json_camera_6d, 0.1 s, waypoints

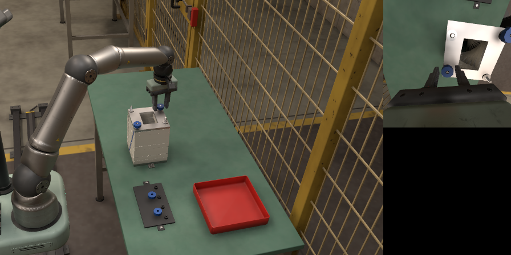R -122 -84 1855, -10 79 61, -87 23 -44, 39. Base. Camera 1281, 10 -79 -61
{"arm": {"position": [-0.122, -0.084, 1.855], "rotation": [0.487, 0.571, -0.661, -0.868, 0.234, -0.438], "gripper": 0.039}, "base": [0.000, 0.000, 0.000]}

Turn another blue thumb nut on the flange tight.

{"arm": {"position": [-0.122, -0.084, 1.855], "rotation": [0.915, 0.311, -0.257, -0.392, 0.533, -0.750], "gripper": 0.039}, "base": [0.000, 0.001, 0.000]}
